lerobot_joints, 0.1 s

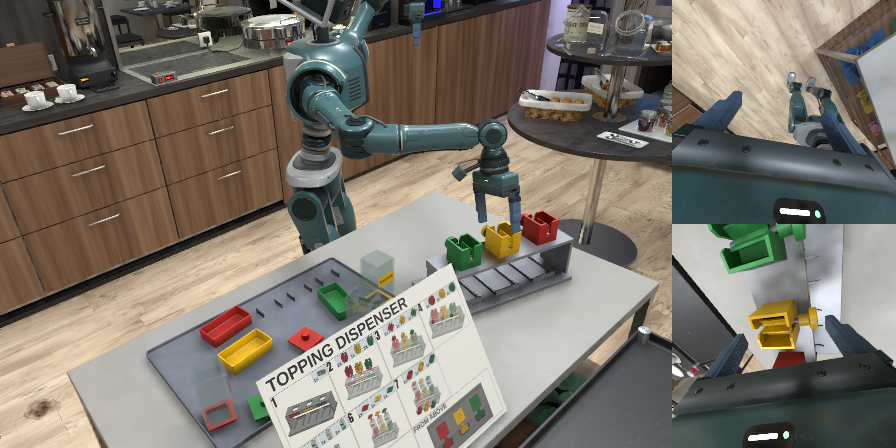R joints 81 64 -78 69 -108 85 151, 533 -538 179, 14 -22 -97, -54 80 -26, 108. L joints 157 64 -117 116 -50 110 -128, 300 292 430, 0 0 -100, 0 -100 0, 110. Torso joints 495. Base. Camera 387 -1670 831, -18 85 -50, 98 17 -6
{"right_j1.pos": 81.0, "right_j2.pos": 63.9, "right_j3.pos": -77.9, "right_j4.pos": 69.4, "right_j5.pos": -108.3, "right_j6.pos": 85.1, "right_j7.pos": 151.3, "right_grip.pos": 98, "left_j1.pos": 157.1, "left_j2.pos": 64.4, "left_j3.pos": -116.7, "left_j4.pos": 115.9, "left_j5.pos": -50.0, "left_j6.pos": 109.6, "left_j7.pos": -128.0, "left_grip.pos": 100, "t1.pos": 495.0, "forward.pos": 0.0, "left.pos": 0.0, "turn_left.pos": 0.0}

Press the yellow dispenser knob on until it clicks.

{"right_j1.pos": 79.4, "right_j2.pos": 63.6, "right_j3.pos": -78.2, "right_j4.pos": 68.4, "right_j5.pos": -108.3, "right_j6.pos": 83.1, "right_j7.pos": 150.8, "right_grip.pos": 98, "left_j1.pos": 157.1, "left_j2.pos": 64.5, "left_j3.pos": -116.7, "left_j4.pos": 115.9, "left_j5.pos": -50.0, "left_j6.pos": 109.7, "left_j7.pos": -128.1, "left_grip.pos": 100, "t1.pos": 495.0, "forward.pos": -0.1, "left.pos": -0.1, "turn_left.pos": 0.0}
